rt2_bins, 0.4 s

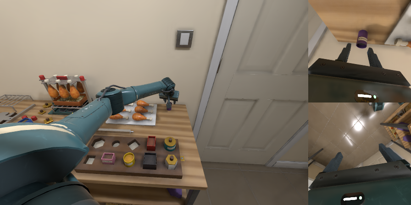R 330 -399 330, 0 0 -100, 0 100 0, 110. L 713 339 73, 53 15 -83, -28 96 -1, 50. Base. Head 34 34. Camera 102 50 523, 68 46 -57, 56 -83 0

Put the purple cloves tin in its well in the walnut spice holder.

0 128 128 128 128 128 128 0 133 132 107 128 128 128 139 128 128 128 128 128
